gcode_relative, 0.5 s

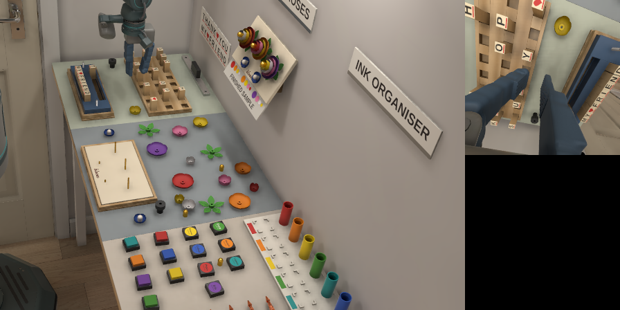R 580 9 933, -1 1 -100, -96 28 1, 26. Base. Camera -222 -1349 1886, 54 57 -62, 79 -60 13

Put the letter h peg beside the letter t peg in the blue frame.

G91 G1 X75.0 Y-88.6 Z-0.7 A-0.3 B-0.6 C-0.5 S25.8
